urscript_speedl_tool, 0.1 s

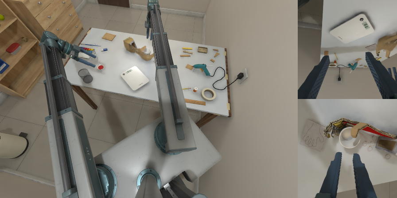R 5 680 910, -9 100 4, -88 -10 47, 22. L -363 618 597, 67 74 9, -13 0 99, 70. Camera 897, 0 89 46, 100 0 0

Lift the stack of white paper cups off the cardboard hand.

speedl(in_tool([0.024, -0.028, -0.007, 0.00, 0.00, 0.00]), a=5) # right
rq_move(188) # right
speedl(in_tool([0.000, 0.000, 0.000, 0.00, 0.00, 0.00]), a=5) # left
rq_move(32) # left
